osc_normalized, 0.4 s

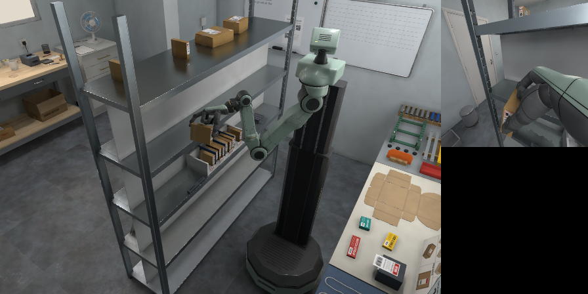R 452 -403 550, 67 -2 -74, 19 -96 19, 72, tips 15 4 151, 27 50 77, 5 140 147, -13 45 71. Base. Camera 1554 440 1440, -67 -45 -58, -56 83 1

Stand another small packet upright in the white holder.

[-0.348, -0.019, -0.574, -0.037, 0.149, -0.084, 0.01, 0.000, 0.000, 0.000, 0.000, 0.000, 0.000, 0.000, 0.000, 0.000, 0.000, 0.000, 0.000, 0.000, 0.000, 0.000]
